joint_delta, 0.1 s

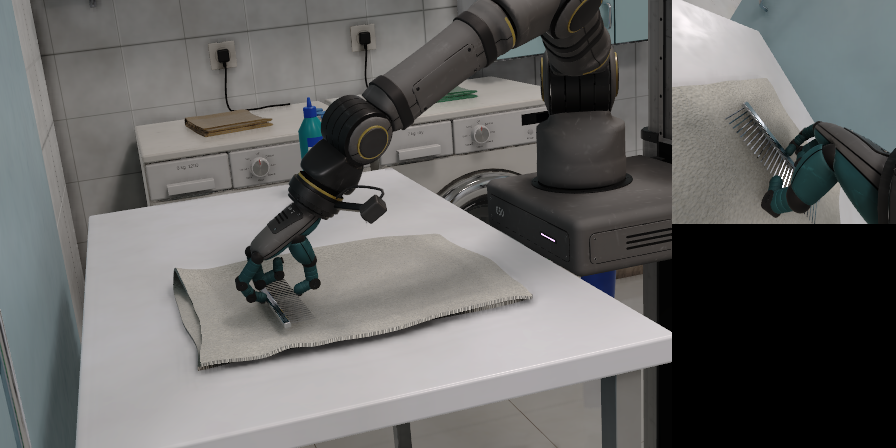R joints -62 54 -47 82 20 28 17, 579 228 18, 1 -16 -99, 100 4 0, 20, tips 13 17 90, 14 61 91, 5 38 54. Torso joints 538. Camera 722 1164 374, -22 -94 -28, -96 25 -10

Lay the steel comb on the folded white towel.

R501510506500503489504485t500502499i500496499m500500500
